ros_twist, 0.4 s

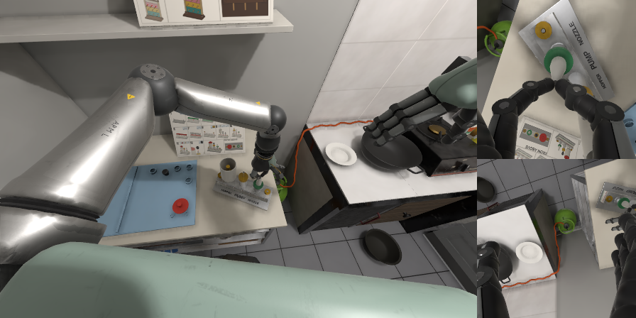R 409 -344 1360, 0 0 -100, 0 100 0, 126, tips 0 -75 145, 23 74 147, 0 74 147, -23 74 147. L 486 -52 1015, 3 -1 -100, -61 80 -2, 0, tips 0 8 144, 23 -102 130, 0 -10 146, -23 -100 132. Base. Camera 127 5 1603, 60 6 -80, 10 -99 0

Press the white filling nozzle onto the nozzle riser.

right_twist: {linear: {x: 0.001, y: 0.000, z: 0.000}, angular: {x: 0.00, y: 0.00, z: 0.00}}
right_gripper: {position: 0.126}
right_thumb: {thumb_x: 0.000, thumb_y: 0.000, thumb_z: 0.000}
right_index: {index_x: 0.000, index_y: 0.000, index_z: 0.000}
right_middle: {middle_x: 0.000, middle_y: 0.000, middle_z: 0.000}
right_ring: {ring_x: 0.000, ring_y: 0.000, ring_z: 0.000}
left_twist: {linear: {x: -0.001, y: 0.000, z: -0.013}, angular: {x: 0.00, y: 0.00, z: 0.00}}
left_gripper: {position: 0.000}
left_thumb: {thumb_x: 0.000, thumb_y: 0.000, thumb_z: 0.000}
left_index: {index_x: 0.000, index_y: 0.018, index_z: 0.014}
left_middle: {middle_x: 0.000, middle_y: 0.000, middle_z: 0.000}
left_ring: {ring_x: 0.000, ring_y: 0.006, ring_z: 0.005}
cmd_vel: {linear: {x: 0.000, y: 0.000}, angular: {z: 0.000}}
